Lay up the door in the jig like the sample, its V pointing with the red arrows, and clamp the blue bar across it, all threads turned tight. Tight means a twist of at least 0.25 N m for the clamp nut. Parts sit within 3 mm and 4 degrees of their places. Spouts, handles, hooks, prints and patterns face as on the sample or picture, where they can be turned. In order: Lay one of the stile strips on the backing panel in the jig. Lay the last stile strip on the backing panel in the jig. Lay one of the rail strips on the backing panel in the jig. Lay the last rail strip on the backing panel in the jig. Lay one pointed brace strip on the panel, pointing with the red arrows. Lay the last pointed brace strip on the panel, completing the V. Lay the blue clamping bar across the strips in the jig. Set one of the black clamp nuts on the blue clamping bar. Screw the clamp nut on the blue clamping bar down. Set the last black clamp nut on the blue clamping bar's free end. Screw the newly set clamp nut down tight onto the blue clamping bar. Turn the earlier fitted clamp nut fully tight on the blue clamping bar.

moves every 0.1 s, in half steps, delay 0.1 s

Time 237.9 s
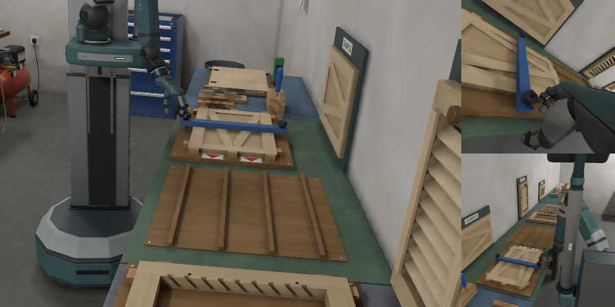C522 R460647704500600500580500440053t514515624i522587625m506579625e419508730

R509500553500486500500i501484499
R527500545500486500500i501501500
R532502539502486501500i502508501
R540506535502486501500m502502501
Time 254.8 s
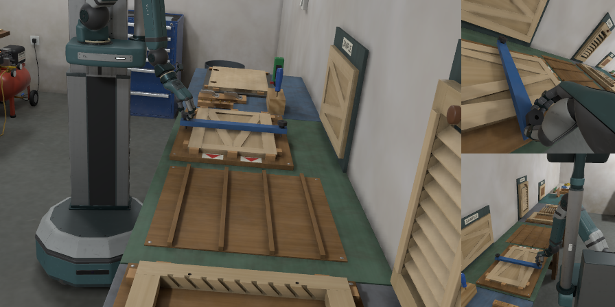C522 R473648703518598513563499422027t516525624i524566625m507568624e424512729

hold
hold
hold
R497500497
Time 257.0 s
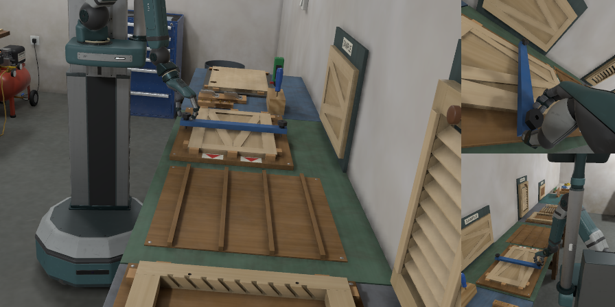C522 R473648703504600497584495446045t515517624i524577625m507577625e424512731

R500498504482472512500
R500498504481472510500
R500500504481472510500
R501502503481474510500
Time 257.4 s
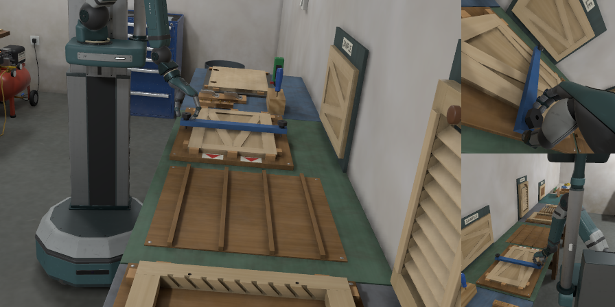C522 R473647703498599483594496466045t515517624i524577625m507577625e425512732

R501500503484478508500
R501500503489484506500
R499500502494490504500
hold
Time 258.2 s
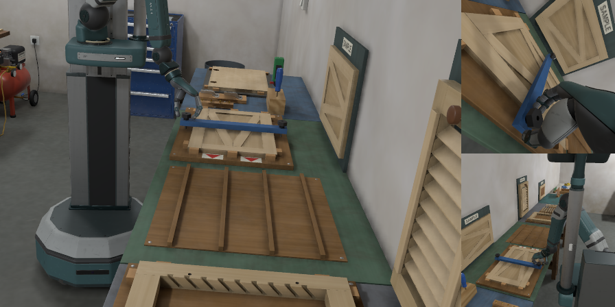C522 R473648704496595470599500484042t515518624i524575625m507575625e425512733

Rt500510500i500489500m500489500
Rt500503499i499497499m500499499
Rt501518495i498491497m499493496
Rt503531488i498485494m499487493
Rt504534487i498482494m499484493
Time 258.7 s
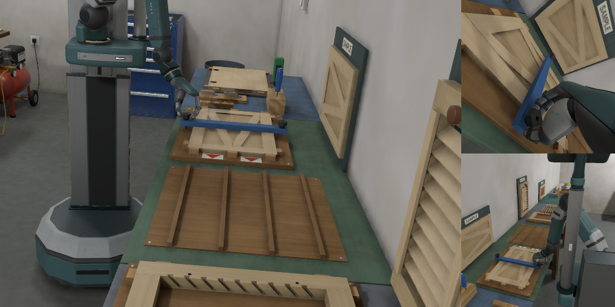C522 R473647703496595470599500484030t515524624i524570626m507569625e425512733

Rt504534486i498479493m499482493
Ri497479494
hold
Rm500484494
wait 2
R500498500507508499500
R501498498514518497500
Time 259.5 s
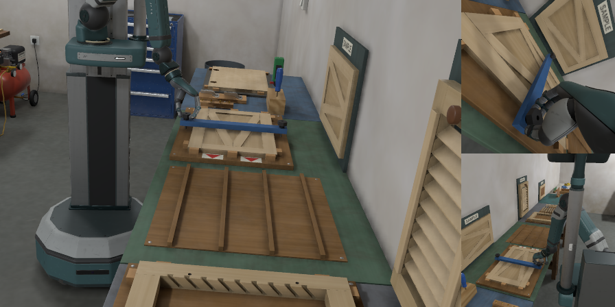C522 R473648703496595470599500484027t515526624i523570626m505567625e425512733

R500498496517522496500
R499498493517524496500
R499498493517526494500
R497498492517526494500
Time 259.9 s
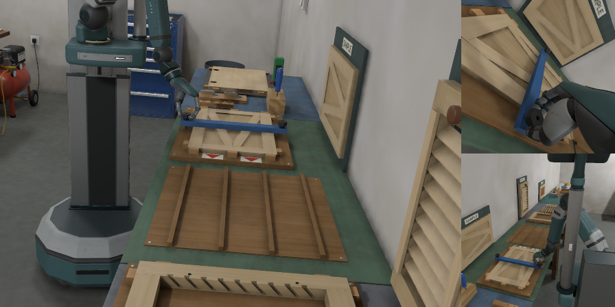C522 R473648703494598482595500470026t512526624i524568625m505567625e425511732

R497498492516526493500
R495498491516528492500
R495498491514522493500t512534487
R495498491509514495500
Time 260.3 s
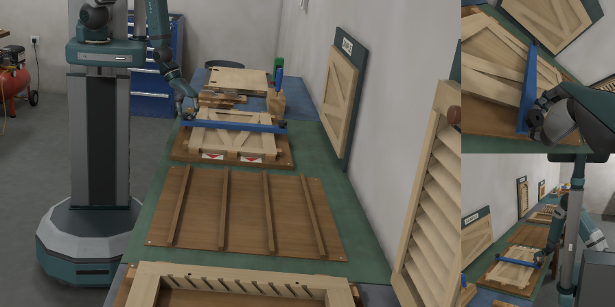C522 R473648703498600495588500452025t508527623i524567625m505567624e424511731

R495498491506512496500
R495498491505510498500t515532488i497483494m500486494
R494498493505510498500
R494498493506512496500
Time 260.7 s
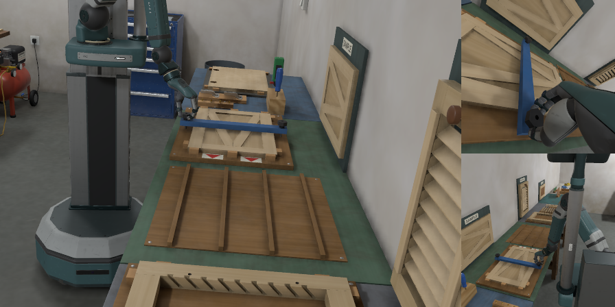C522 R473648703501600500583500444025t508527623i525567625m506567624e424511731

R492498493509518493500t516531488m500486495
R490498492513524490500t517531488
R492498493512522492500t518531488
R492498493507516494500t519530489
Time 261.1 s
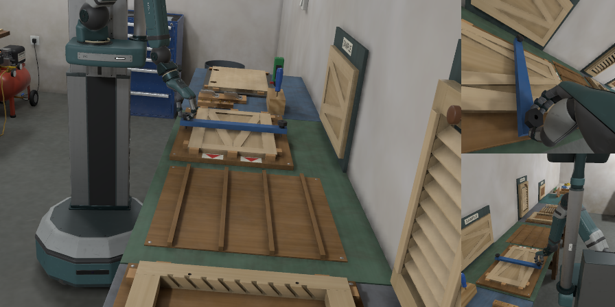C522 R473648703506600506576499435025t507527623i525567625m507567625e423512730

R492498493504512495500
R500500500499498502500t521530489
hold
Rt523531488
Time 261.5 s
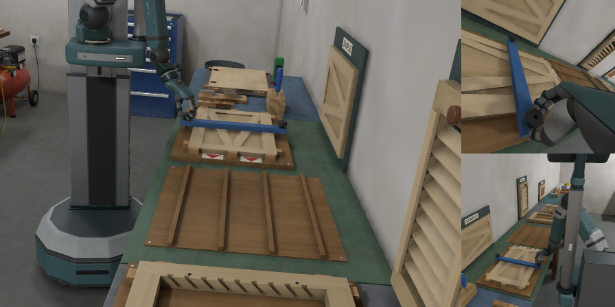C522 R473648703508599508573500432025t507527623i525567625m507567625e423512730

hold
hold
R500500500500500500500
Ri495482494
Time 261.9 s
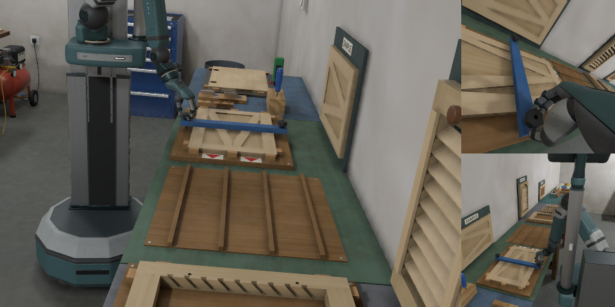C522 R473648703507599508574500433025t507527623i525567625m507567625e423512730

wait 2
R500500500t514524493i497486496m499489496
Rt507508499i499495499m500496499
Rt501499500i501501500m500501500
Rt502497500i501503500m501503500
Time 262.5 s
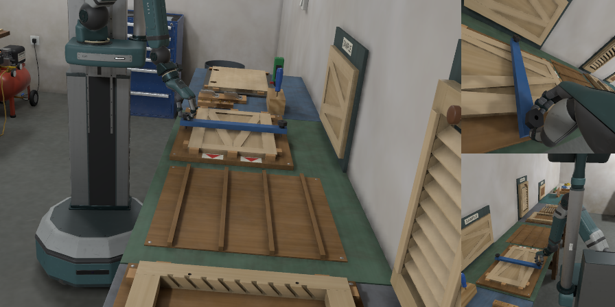C522 R473648703507599508575500434026t505526623i524567625m507567625e424512730

Rt502495500i500505500m501505500
Rt507483501i500517500m500517500
Rt509482501i499514500
R497500497t507489501i500509500m499509500
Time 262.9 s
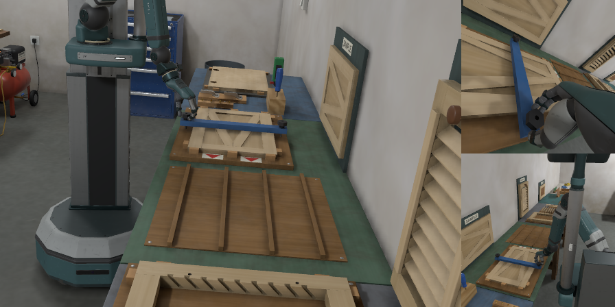C522 R473648703507599508574500433040t507519623i524574626m507575625e424512730

Rt504498500m499501500
Rt501503500
R500498500
R499488502t501501500
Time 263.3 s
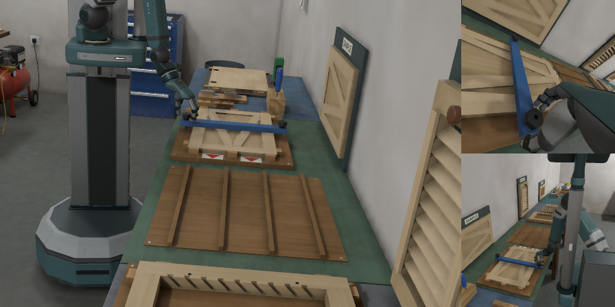C522 R473648703507599508574500433059t514509624i524583626m506584625e423512730

R499478502501502498500
R499474502
R502476501502500501500
R502478501
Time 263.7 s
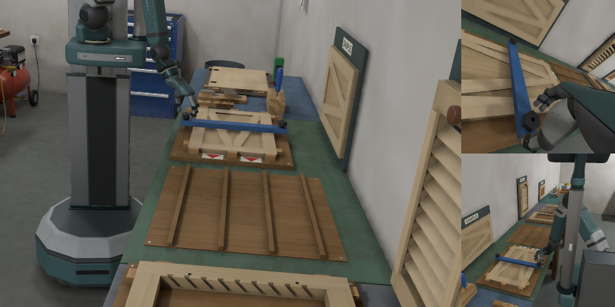C522 R473644703508599508573499432058t515510624i524583626m506583625e421509732

R500480500
R500482500
R500486500
R500490500
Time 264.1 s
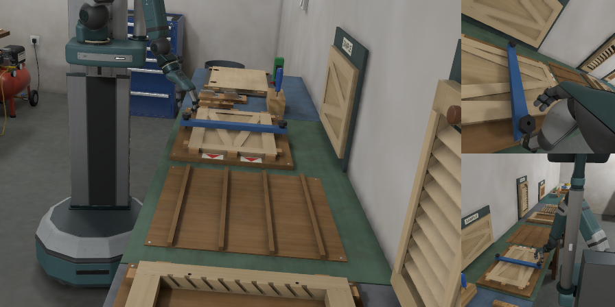C522 R473639703508599509574500432058t515510624i524583626m506583625e418506734

hold
hold
hold
B505500504
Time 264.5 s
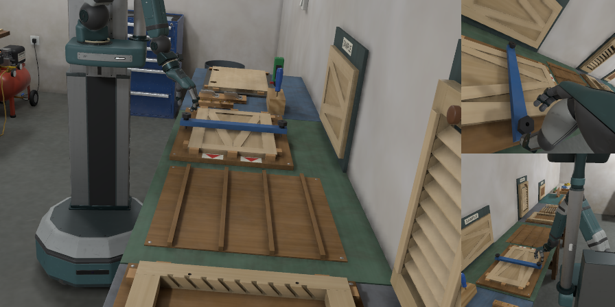C522 R473638703508599509574500432058t515510624i524583626m506583625e417505734

B517500517
R501502498 B532501535
R503502497 B542502547
B544502549
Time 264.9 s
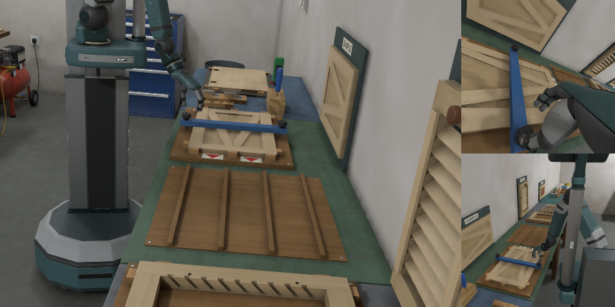C522 R480638702507599509578500438058t515510624i524583626m506583625e421505730

B537501540
B523501524
hold
R497498503
